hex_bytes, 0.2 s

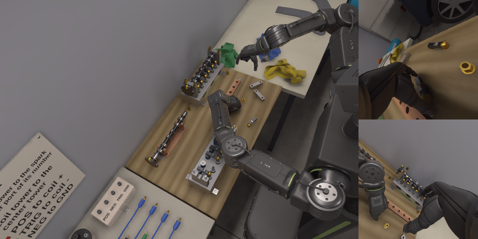R 207 837 815, 0 100 -1, -85 1 53, 49, tips 13 -3 105, 12 81 105, 6 36 62, -8 34 55, -18 32 50. L 158 1093 762, -8 98 19, -93 0 -37, 53, tips 12 5 105, 12 -83 105, 5 -37 62, -8 -34 55, -18 -33 50. Base. Camera 1108, -8 83 55, 99 10 0

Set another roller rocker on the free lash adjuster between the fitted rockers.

80080080080080080062A80080080080080080080080080080080080080080080080080080080080080078B8017BA802801856802800800800800800800800800800800800800
